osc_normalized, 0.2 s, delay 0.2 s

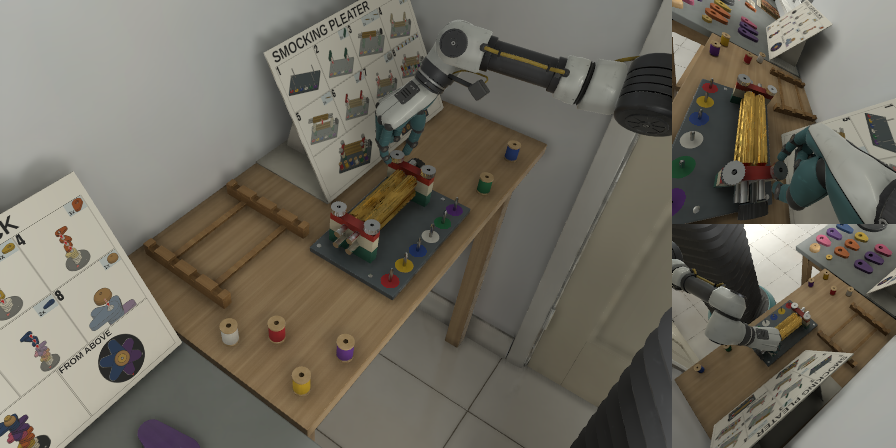R 508 -478 96, 0 0 -100, 87 50 0, 17, tips 10 24 124, 20 67 126, 7 45 69, -10 42 62, -22 40 55. Base. Camera 536 402 789, 6 -70 -71, -99 -12 3

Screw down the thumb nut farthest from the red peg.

[0.000, 0.000, 0.000, 0.000, 0.000, 0.000, 1.00, 0.053, 0.054, -0.005, -0.033, -0.050, -0.018, 0.000, 0.000, 0.000, 0.000, 0.000, 0.000, 0.000, 0.000, 0.000, 0.000, 0.000, 0.000]
